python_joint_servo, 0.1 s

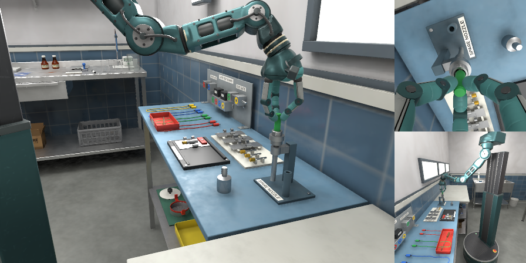R joints 54 35 71 -18 -70 -150, 382 -464 207, 3 0 -100, -13 99 -1, 9, tips 0 -13 152, 10 6 152, -12 7 152. Torso joints 843. Base. Camera -304 -742 406, 74 59 -32, 62 -79 0
arm.servo_j([0.943, 0.610, 1.242, -0.310, -1.217, -2.626])
arm.gripper.move(0.009)
arm.move_thumb(0.000, -0.013, 0.152)
arm.move_index(0.010, 0.006, 0.152)
arm.move_middle(-0.012, 0.007, 0.152)
torso.move(0.843)
base.move(0.000, 0.000, 0.000)

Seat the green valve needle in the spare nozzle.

arm.servo_j([0.943, 0.600, 1.193, -0.317, -1.156, -2.605])
arm.move_thumb(0.000, 0.007, 0.140)
arm.move_index(-0.015, -0.009, 0.134)
arm.move_middle(0.014, -0.008, 0.134)
